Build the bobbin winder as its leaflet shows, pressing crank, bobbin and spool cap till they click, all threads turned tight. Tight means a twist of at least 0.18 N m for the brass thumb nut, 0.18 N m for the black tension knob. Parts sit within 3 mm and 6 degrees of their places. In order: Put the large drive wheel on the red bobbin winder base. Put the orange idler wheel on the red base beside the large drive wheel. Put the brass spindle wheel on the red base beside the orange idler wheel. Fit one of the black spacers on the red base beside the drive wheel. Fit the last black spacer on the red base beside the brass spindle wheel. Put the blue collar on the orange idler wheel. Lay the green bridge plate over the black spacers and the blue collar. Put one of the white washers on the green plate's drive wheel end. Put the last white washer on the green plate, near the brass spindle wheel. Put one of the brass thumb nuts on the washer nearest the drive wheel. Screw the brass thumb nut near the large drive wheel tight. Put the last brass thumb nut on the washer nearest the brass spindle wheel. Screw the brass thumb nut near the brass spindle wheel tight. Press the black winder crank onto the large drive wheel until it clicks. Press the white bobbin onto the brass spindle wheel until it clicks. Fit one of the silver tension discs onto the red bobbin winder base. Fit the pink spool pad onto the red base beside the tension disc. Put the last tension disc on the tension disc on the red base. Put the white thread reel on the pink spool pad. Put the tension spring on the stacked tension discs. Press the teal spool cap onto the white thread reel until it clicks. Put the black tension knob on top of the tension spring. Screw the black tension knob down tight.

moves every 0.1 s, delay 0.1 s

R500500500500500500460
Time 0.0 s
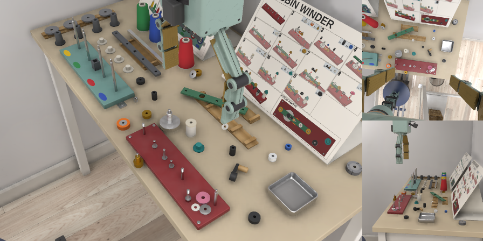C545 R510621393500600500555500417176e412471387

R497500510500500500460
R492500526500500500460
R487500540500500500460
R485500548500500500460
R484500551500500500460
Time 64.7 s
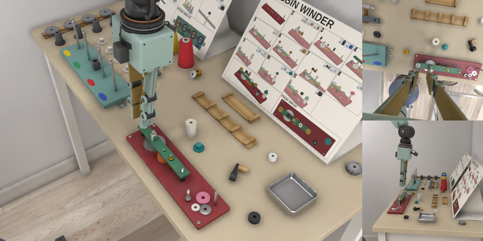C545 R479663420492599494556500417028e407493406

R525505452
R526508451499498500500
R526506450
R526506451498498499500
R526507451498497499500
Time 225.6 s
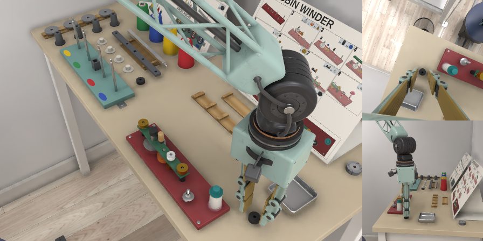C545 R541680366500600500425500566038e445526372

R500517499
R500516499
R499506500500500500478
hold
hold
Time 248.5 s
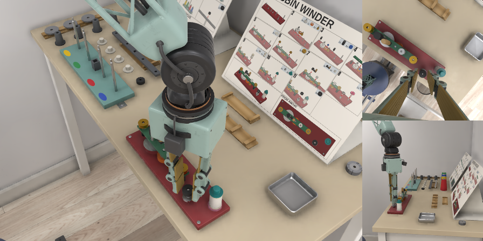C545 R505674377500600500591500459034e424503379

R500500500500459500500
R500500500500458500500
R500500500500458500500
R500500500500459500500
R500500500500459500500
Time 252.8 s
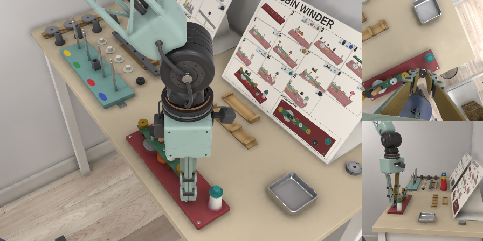C545 R505674377500600500492500400024e424503379

R499500499500541500500
R499500500500542500500
R499500499500542501500
R499500499500542501500
R499500499500542500500
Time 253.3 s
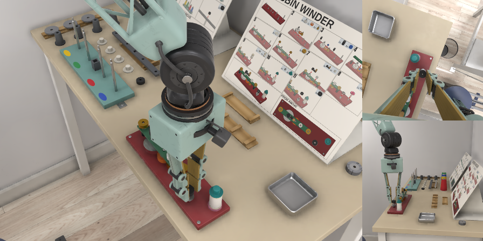C545 R505674377500600500424500435024e424503379

R499500500500542500500
R499500500500542500500
R499500499500542500500
R499500499500542500500
R499500499500541500500
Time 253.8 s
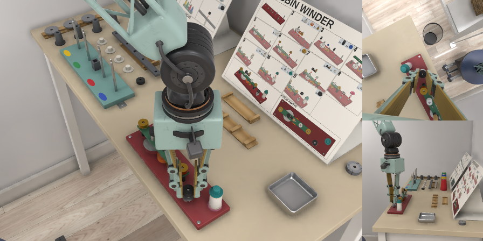C545 R505674377500600500400500508024e424503379

R499500500500542500500
R499500500500542500500
R499500499500542500500
R499500499501542500500
R499500499501542500500
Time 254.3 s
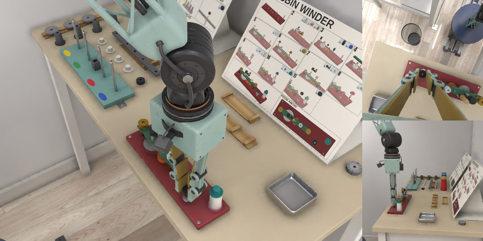C545 R505675377500600500429501570024e424503379

R499500499500539500500
R499500500500524501500
R499500500500509501500
hold
hold
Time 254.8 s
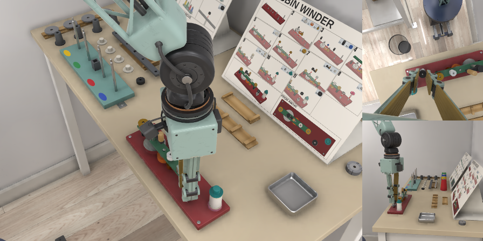C545 R505675377501600500482500598024e424503379

R499500499500500500510
hold
hold
hold
R501499500500497501500
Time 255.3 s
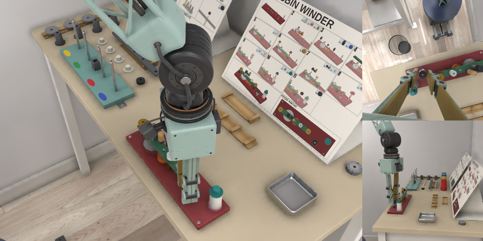C545 R504675377501600500482500598034e424503378

R501500500500482501500
R500500500500467500500
R499500500500460500500
R500500500500459500500
R501500500500459500500
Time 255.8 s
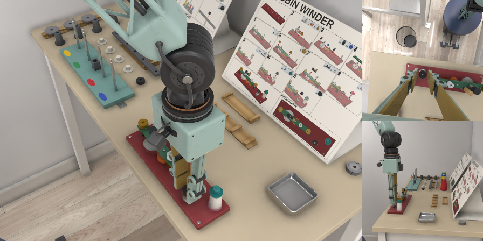C545 R504674377500600500438500578034e424503378

R500500500500458500500
R499500500500458500500
R500500500500459500500
R500500500500459500500
R500500500500459500500
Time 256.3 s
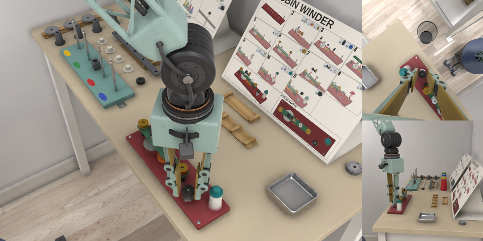C545 R505674377500600500401500511034e424503379

R500500500500459500500
R500500500500459500500
R500500500500459500500
R500500500500458500500
R500500500500458500500
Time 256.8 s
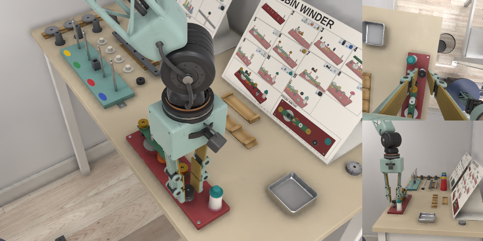C545 R505674377500600500422500438034e424503379

R500500500500459500500
R500500500500459500500
R500500500500459500500
R500500500500459500500
R500500500500459500500
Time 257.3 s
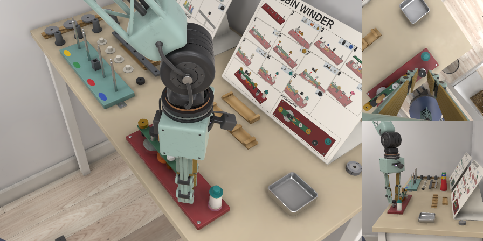C545 R505674377500600500488500401034e424503378

R500500500500458500500
R500500500500458500500
R500500500500459500500
R500500500500459500500
R500500500500459500500
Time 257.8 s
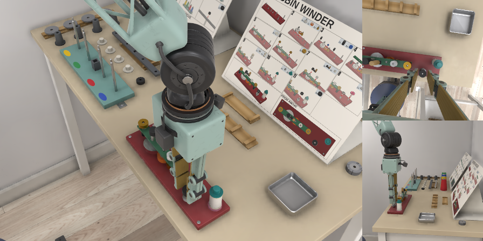C545 R505674377500600500562500421034e424503378

R500500500500459500500
R500500500500459500500
R500500500500459500500
R500500500500459500500
R500500500500461500500
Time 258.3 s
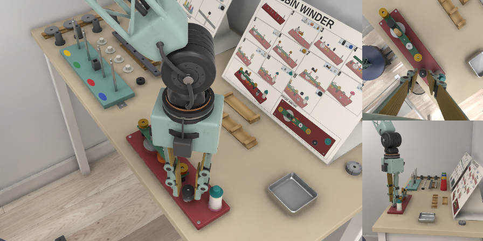C545 R505674377500600500599500487034e424503378

R500500500500476500500
R500500500500492500500
hold
R500500500500501500480
hold
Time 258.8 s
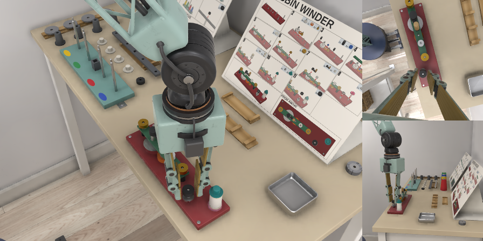C545 R505674377500600500598500517034e424504379

hold
hold
R499500500500500500500
hold
R499500500500503500500
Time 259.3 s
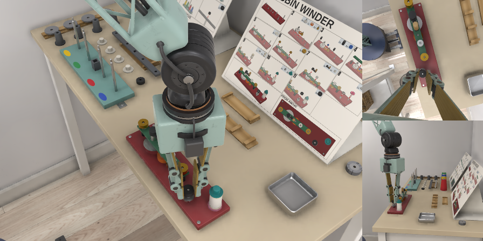C545 R505674377500600500599500517024e424503379

R499500500500517500500
R499500500500532500500
R499500500500540500500
R499500500500542500500
R499500500500542500500
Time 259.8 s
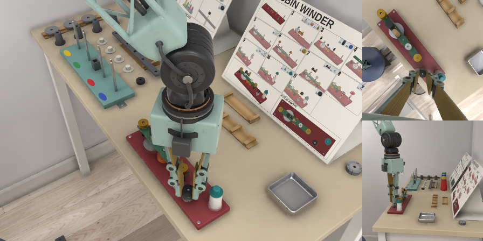C545 R505674377500600500595500469024e424503379

R499500500500541500500
R500500500501541500500
R500500500501541500500
R500500500500542500500
R500500500500541501500
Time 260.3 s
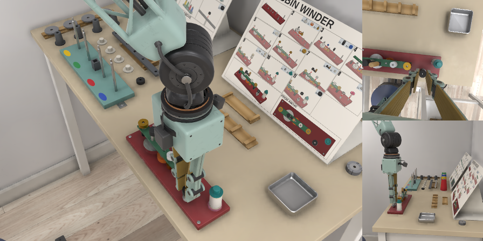C545 R505675377501600500553500415024e424503379

R500500500501541501500
R500500500500541500500
R500500499500541500500
R500500499500541500500
R500500499500541500500
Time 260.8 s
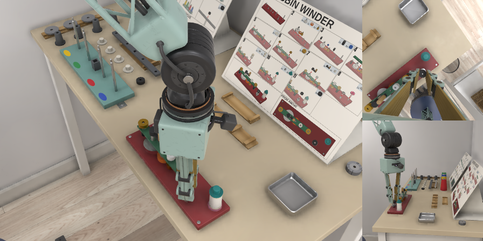C545 R505675377500600500471500404024e424504379

R500500499500541500500
R500500499500541500500
R500500499500541500500
R500500499500541500500
R499500499500541500500
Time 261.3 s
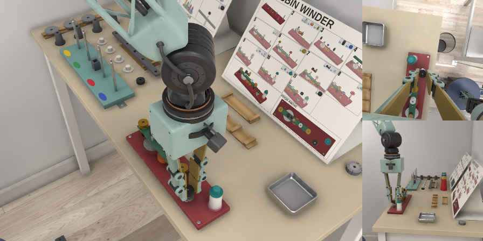C545 R505675377500600500412500452024e424504379

R499500499500541500500
R499500499500541500500
R499500499500542500500
R499500499500542500500
R499500499500542500500
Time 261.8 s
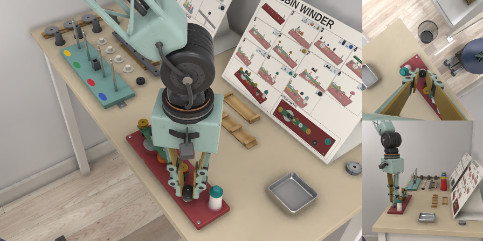C545 R505675377500600501403500526024e424503378

R499500499500543501500
R499500500500541501500
R500500500500526500500
hold
hold
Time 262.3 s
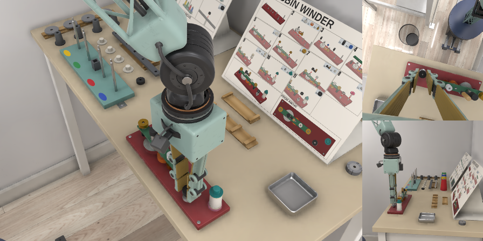C545 R505675377500600500435500576026e424503378

hold
R500499500500500500512
hold
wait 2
R500500500
hold
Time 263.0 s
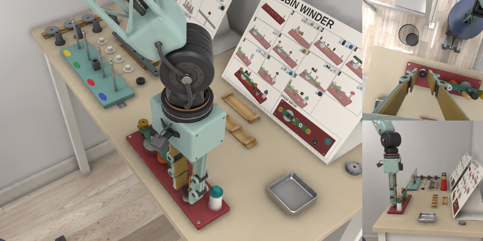C545 R505674377500600500435500576038e424503378

R500492500
R500477500
R499462502500500500522
R498455505
R496452508
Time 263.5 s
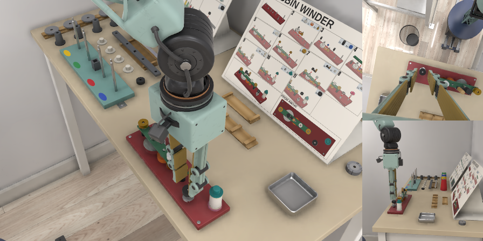C545 R505668377501600500435500576038e419499379

R496451510
R497456511
R497465509500500502500
R498478505
R499491502
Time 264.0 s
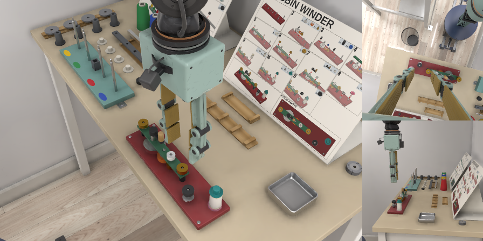C545 R503643382501600500435501576060e405489381

hold
hold
hold
hold
hold
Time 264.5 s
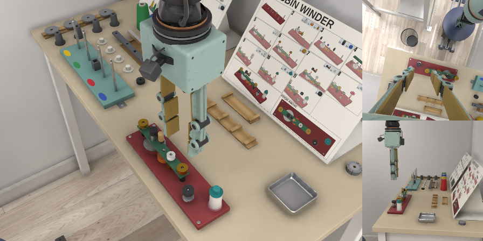C545 R502639382500600500436500576060e405489382

hold
hold
hold
hold
hold
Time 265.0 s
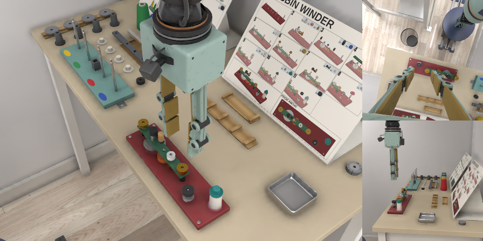C545 R502639382500600500436500576060e405489381

done
